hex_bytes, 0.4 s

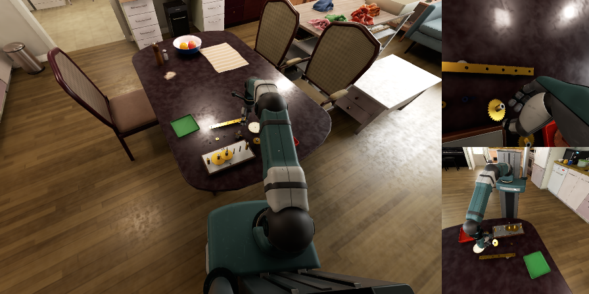R 130 772 661, -24 71 -67, 32 71 63, 26, tips 15 26 124, 24 67 125, 6 66 125. Base. Camera 863, 0 84 54, 100 0 0

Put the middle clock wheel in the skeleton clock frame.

81B8D48CB8787FB85CBBF800800800800800800800800800800800800
